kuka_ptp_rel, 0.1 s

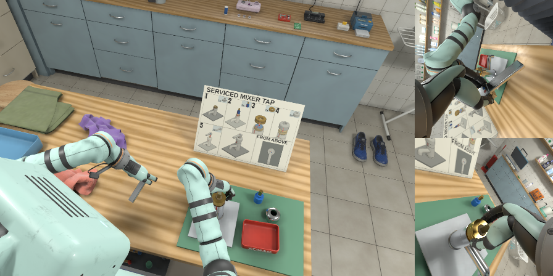R joints 31 3 -20 92 41 -157 149, 475 -172 136, 0 0 -100, 39 -92 0, 42, tips 13 11 104, 18 65 105, 3 65 105. L joints 44 46 -44 112 94 -71 -33, 433 70 211, 41 -10 -91, 24 97 0, 19, tips 10 -22 104, 17 -53 106, 3 -54 105. Torso joints 355. Base. Camera -51 -203 1001, 67 11 -74, 23 -97 6

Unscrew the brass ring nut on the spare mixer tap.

R: PTP_REL {A1 0.29, A2 7.58, A3 -5.48, A4 4.28, A5 3.27, A6 8.35, A7 -8.28}
R: GRIP(27.4)
L: PTP_REL {A1 0.02, A2 -0.02, A3 -0.01, A4 -0.06, A5 0.01, A6 0.00, A7 -0.03}
L: GRIP(4.4)
